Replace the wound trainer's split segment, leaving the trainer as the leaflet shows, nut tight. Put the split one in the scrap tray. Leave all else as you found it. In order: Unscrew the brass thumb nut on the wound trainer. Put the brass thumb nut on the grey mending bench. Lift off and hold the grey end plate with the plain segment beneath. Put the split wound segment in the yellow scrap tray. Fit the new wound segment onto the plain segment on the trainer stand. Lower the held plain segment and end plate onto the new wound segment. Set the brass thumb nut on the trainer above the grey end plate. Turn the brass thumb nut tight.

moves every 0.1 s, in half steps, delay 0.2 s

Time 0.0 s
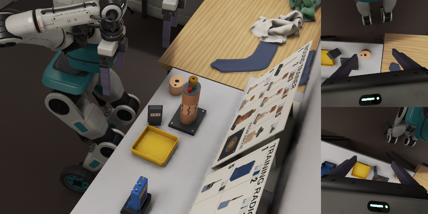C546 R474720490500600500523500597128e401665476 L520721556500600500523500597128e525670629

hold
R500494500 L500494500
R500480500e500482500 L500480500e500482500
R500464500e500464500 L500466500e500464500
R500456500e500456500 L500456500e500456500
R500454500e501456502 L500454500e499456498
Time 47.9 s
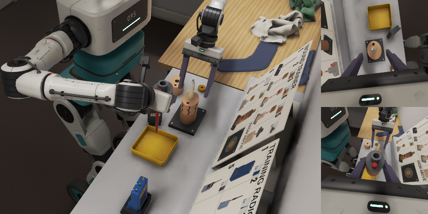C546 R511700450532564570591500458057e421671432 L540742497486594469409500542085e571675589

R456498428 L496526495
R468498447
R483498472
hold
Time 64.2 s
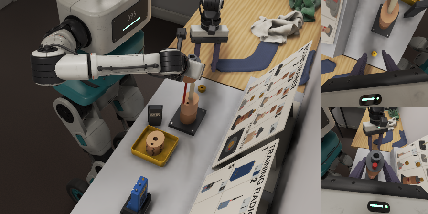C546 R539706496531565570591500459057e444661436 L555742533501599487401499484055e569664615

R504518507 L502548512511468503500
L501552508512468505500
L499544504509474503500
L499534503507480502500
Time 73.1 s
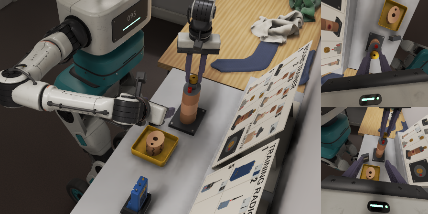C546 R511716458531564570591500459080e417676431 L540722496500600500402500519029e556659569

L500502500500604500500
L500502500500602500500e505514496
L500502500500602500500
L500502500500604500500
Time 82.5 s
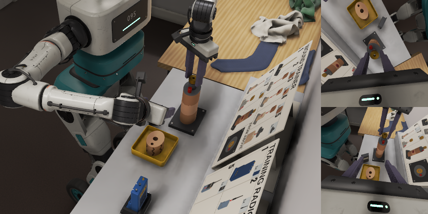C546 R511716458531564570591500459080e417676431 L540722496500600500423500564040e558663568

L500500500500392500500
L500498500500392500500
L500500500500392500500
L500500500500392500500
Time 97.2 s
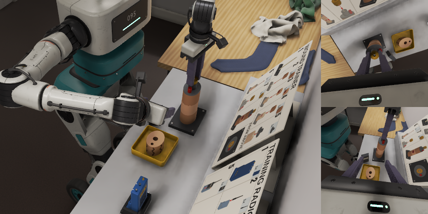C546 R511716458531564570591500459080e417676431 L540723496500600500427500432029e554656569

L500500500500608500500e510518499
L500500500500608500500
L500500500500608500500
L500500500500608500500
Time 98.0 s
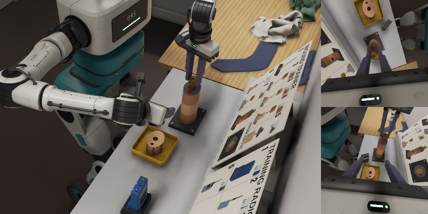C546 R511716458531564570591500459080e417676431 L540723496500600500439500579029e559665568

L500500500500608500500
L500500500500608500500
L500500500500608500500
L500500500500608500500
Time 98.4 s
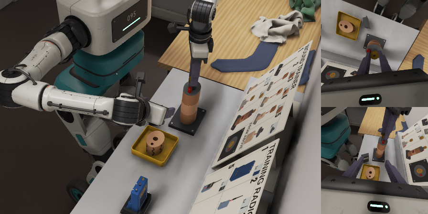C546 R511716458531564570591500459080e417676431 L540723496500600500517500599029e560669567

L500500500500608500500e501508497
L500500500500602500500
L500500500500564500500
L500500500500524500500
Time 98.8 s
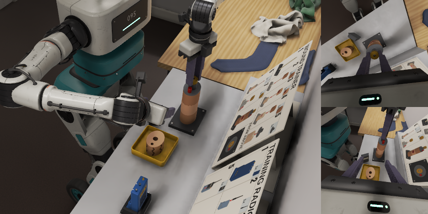C546 R511716458531564570591500459080e418677431 L540723496500600500583500556029e561672566

hold
hold
L500500500500506500526
hold
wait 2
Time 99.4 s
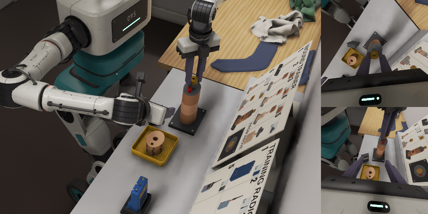C546 R511716458531564570591500459080e418676431 L540723496500600500591500540029e561672566

hold
hold
L498496501500500500525
L499474503e494480500
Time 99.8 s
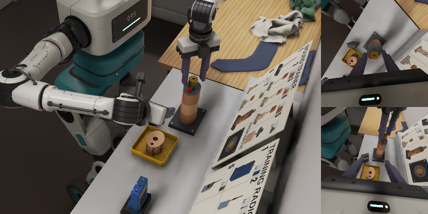C546 R511716458531564570591500459080e417676431 L540723496500600500592500539055e561672566

L499448504500500500540e485454507
L497432522500500500540e488444521
L492430547500500500527e494440540
L488442569e502446560
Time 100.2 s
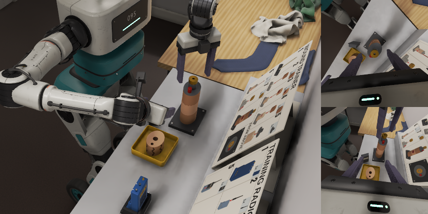C546 R511716458531564570591500459080e418676431 L539715497500600500592500539112e559664568

L485458578e505452570
L486470569e505466561
L490480554503500501500e505482542
L495490529
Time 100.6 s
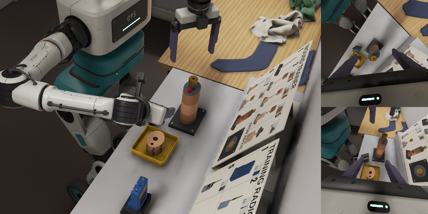C546 R511716458531564570591500459080e418676431 L537703512500600499592500539128e560654583

hold
hold
L500500500
hold
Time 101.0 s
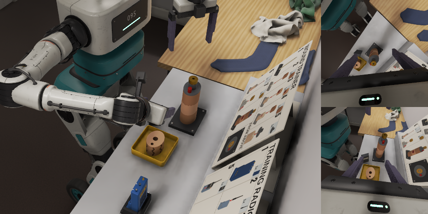C546 R511716458531564570591500459080e417676431 L536701517500600500592500539128e560653585

hold
hold
hold
hold
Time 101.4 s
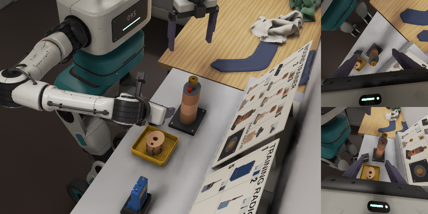C546 R511716458531564570591500459080e417676431 L536701517500600500592500539128e560653585

hold
hold
hold
hold
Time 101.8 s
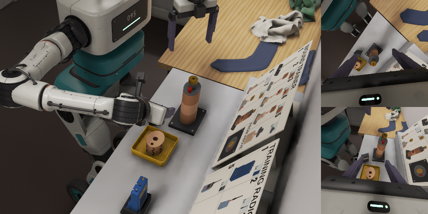C546 R511716458531564570591500459080e417676431 L536701517500600500592500539128e560653585

done
